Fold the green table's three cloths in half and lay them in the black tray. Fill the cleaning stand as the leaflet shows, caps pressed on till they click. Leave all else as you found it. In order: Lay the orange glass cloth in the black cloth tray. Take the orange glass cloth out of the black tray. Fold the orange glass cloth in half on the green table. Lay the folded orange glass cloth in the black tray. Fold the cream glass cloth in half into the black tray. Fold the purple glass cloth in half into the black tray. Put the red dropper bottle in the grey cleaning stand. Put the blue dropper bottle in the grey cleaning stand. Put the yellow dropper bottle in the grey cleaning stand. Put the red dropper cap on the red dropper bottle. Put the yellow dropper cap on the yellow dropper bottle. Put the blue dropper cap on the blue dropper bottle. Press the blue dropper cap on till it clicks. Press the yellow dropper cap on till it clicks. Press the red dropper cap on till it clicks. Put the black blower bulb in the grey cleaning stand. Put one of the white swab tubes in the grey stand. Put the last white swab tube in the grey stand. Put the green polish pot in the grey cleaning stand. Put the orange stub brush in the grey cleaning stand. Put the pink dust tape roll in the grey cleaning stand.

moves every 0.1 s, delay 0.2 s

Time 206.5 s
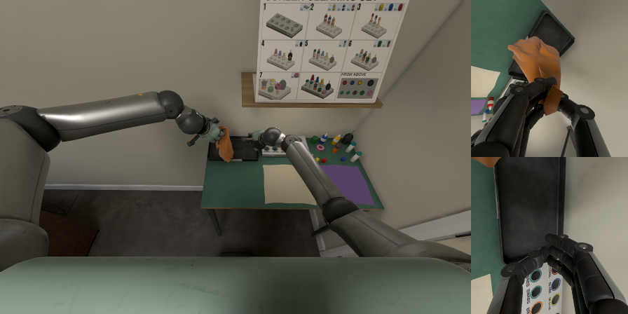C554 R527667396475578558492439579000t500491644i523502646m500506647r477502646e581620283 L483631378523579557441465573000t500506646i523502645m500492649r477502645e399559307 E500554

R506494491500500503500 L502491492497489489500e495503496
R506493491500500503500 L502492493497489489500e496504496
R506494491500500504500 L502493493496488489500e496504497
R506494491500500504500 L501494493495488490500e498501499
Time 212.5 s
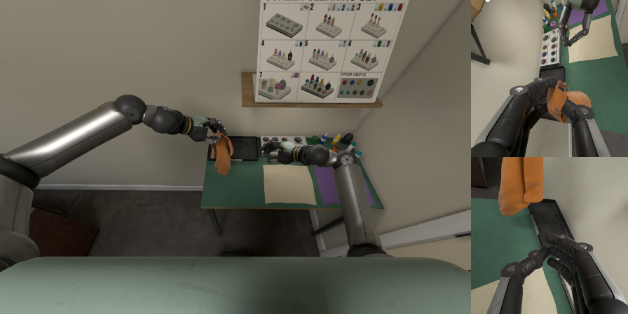C554 R539647365440559554530454583000t500491644i523502646m500506647r477502646e593628256 L488618365562567541500553415000t500506645i523502645m500491649r477502645e384575290 E500554

hold
hold
hold
hold
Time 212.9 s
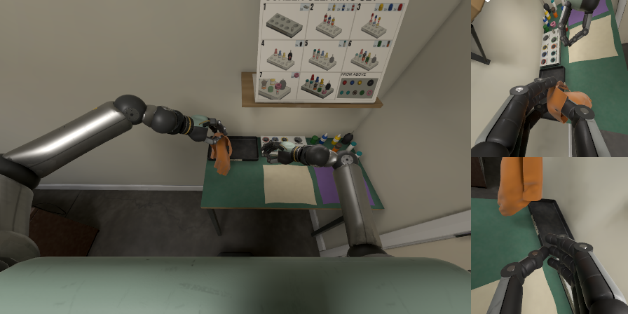C554 R539647365440559554530454583000t500491644i523502646m500506647r477502646e593628256 L488618365562567541500553415000t500506645i523502645m500491649r477502645e384575290 E500554

hold
hold
hold
hold
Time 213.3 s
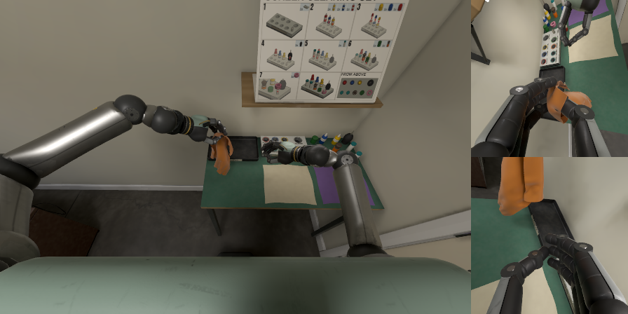C554 R539647365440559554530454583000t500491644i523502646m500506647r477502646e593628256 L488618365562567541500553415000t500506645i523502645m500491649r477502645e384575290 E500554

hold
hold
hold
hold
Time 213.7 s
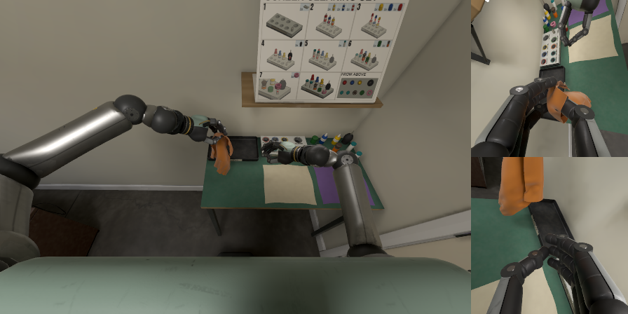C554 R539647365440559554530454584000t500491644i523502646m500506647r477502646e593628256 L488618365562567541500553415000t500506645i523502645m500491649r477502645e384575290 E500554

hold
hold
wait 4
R499499499500501500500
R495500497499504502500t500500499i500503500m500499499r500503500
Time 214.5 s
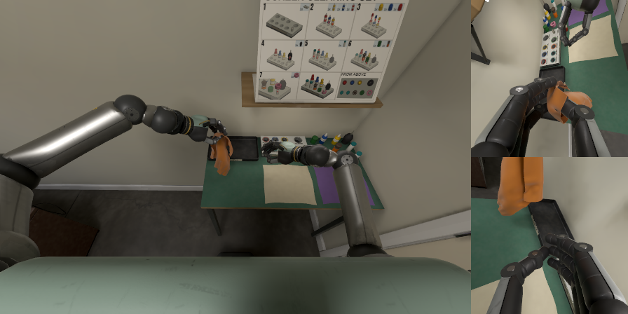C554 R539647365440559554530454583000t500491644i523502646m500506647r477502646e593628256 L488618365562567541500553415000t500506645i523502645m500491649r477502645e384575290 E500554

R489501494498506505500t500493500i500511501m500508500r500512501
R484503492498509507500t500485500i500518501m500511499r500517500
R480503492497512509500t500484501i500518501m500517500r500517500
R478503492496513510500i500514500m500514500r500514500
